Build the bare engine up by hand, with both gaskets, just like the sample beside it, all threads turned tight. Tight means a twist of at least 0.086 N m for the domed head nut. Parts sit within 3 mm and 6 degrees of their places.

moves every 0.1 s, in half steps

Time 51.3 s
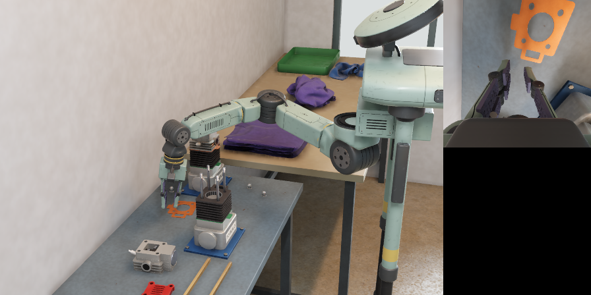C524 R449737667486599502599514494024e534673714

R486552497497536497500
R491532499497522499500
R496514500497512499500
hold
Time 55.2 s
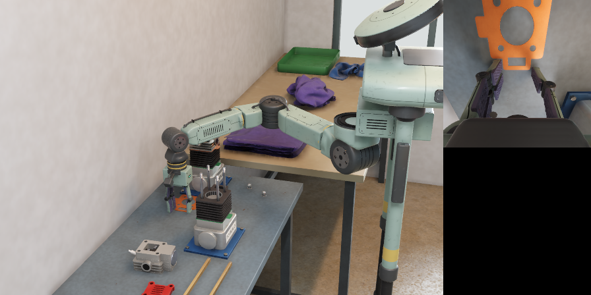C524 R456747678501600499594499466051e537679717

R502506504
R502506510
R504506514
R506506515
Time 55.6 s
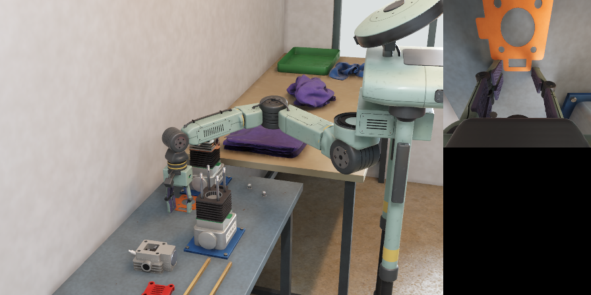C524 R456747678501600499594499466051e537679718

hold
hold
R504500514
R504496514
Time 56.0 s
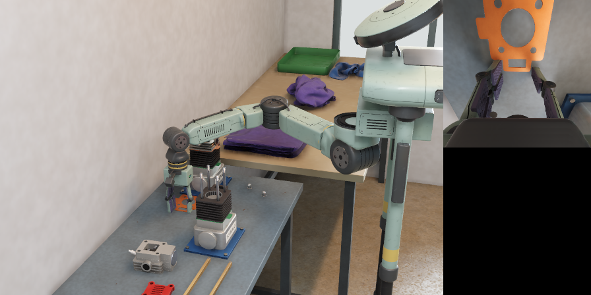C524 R456747679500600498595499467051e538680718

R504490514
R504484514
R504480515
R505482517504504500487
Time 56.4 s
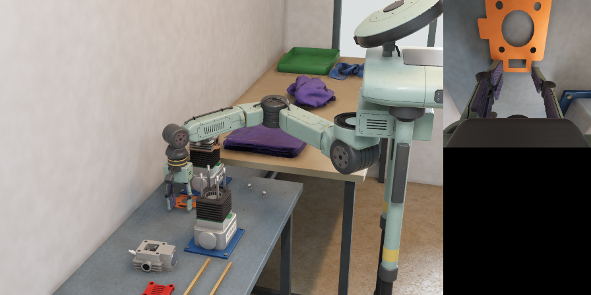C524 R456744679500600498595499467051e538678718

R506490515
hold
R504502514
hold
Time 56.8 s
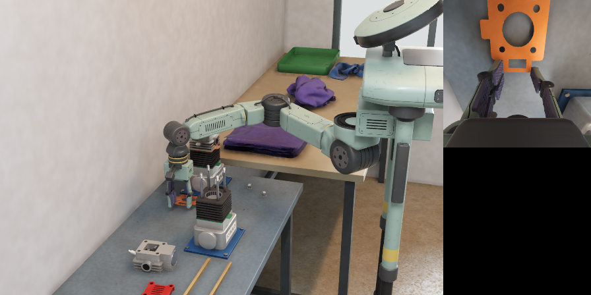C524 R456742679499600498595500468047e539678719

hold
R503502512
R502502504
R498502494e492490492
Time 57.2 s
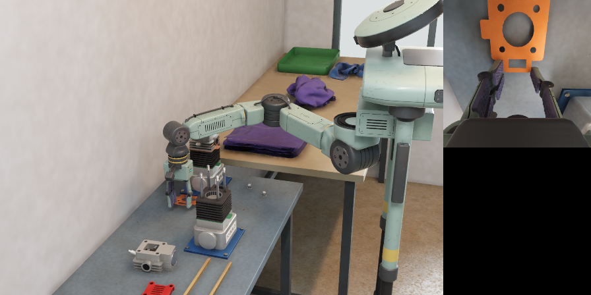C524 R456743679500600499594500467047e538678718

R495492489
R495482489
R499486494
hold
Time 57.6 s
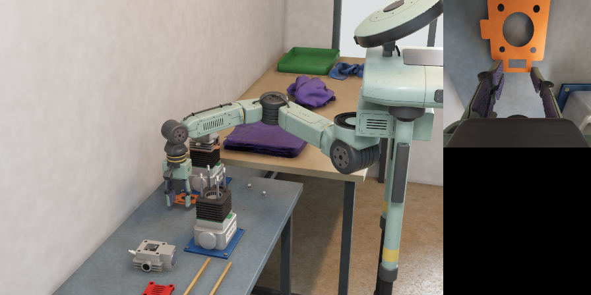C524 R456740677500600500594500466047e537675717

hold
hold
R501492497500492500500
R503484497498482501500
R507468495498466501500
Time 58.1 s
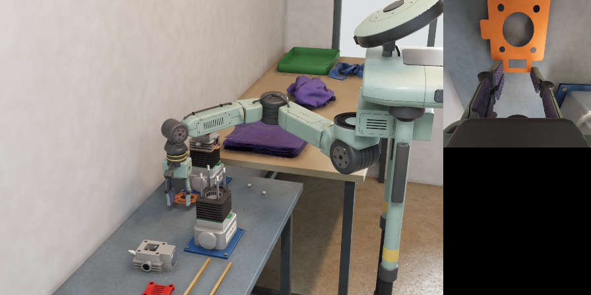C524 R456739677500600499596500471047e537675717

R510456493498450501500
R512444488497434503500e511478504
R514434487495424504500e513476505
R516430487495420504500e513480505
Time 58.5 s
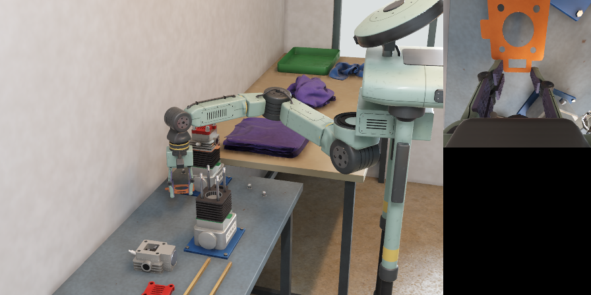C524 R459727675498600497599502516047e540671718

R520430485497418503500e510482502
R522428484497416503500e510482502
R523430483498416505500e507484501
R523430482496416506500e507486501
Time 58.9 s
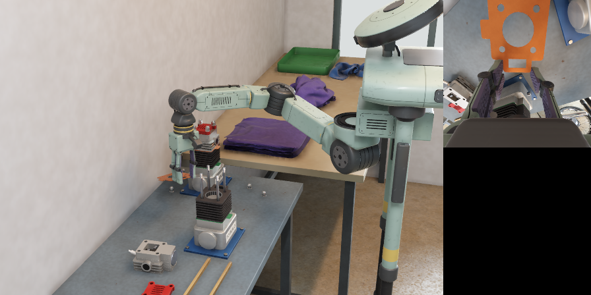C524 R463712671498600494572506569047e542668719

R524432479497416508500e507488501
R527432477497416508500e504490500
R531436476498418510500e511474500
R533440475498418510500e517462499
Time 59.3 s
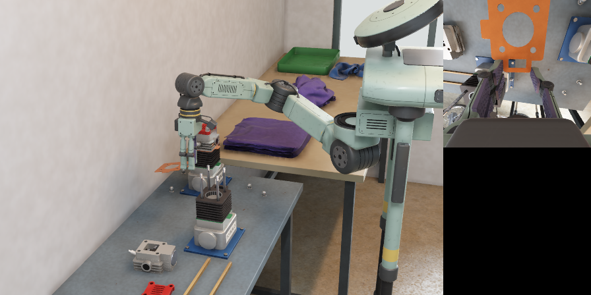C524 R469698667496599490520511597047e544664719

R536440472498414510500e513472499
R539446468498416512500e504492500
R542454465498418512500e514482503
R547462462499418513500e515486504
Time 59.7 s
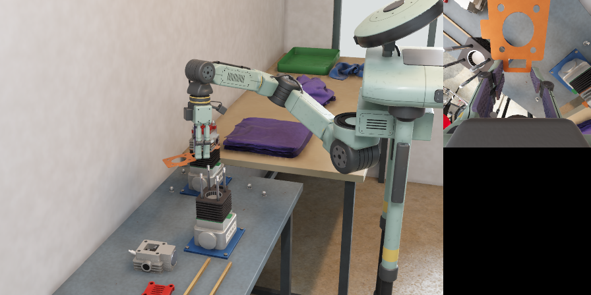C524 R477687660495599486459511591047e547659719

R553470460499416513500e509500505
R553488460499420513500e510506509
R549500462499426513500e515500509
R540508467500440511500e510508509
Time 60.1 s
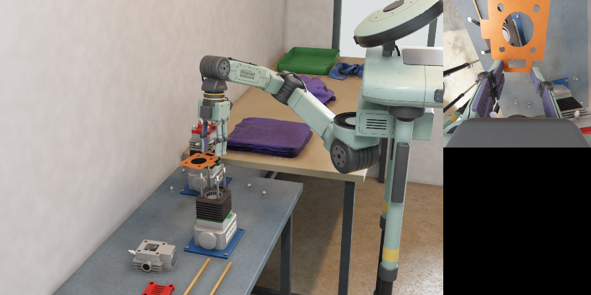C524 R487683652494598483416504554047e549659721

R531514476499454507500e501520506
R518514486499472503500
R508510494499488503500
hold
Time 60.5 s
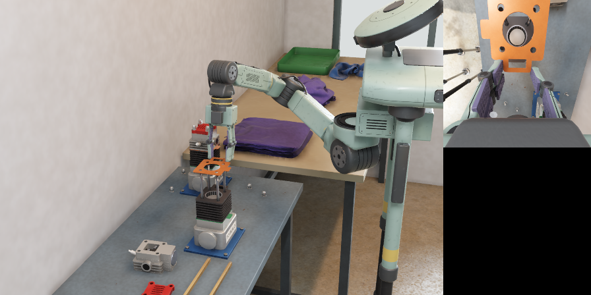C524 R492686648494598482405500533047e550662722

R500502500
R498500501499500498500
hold
R500500500500500500500
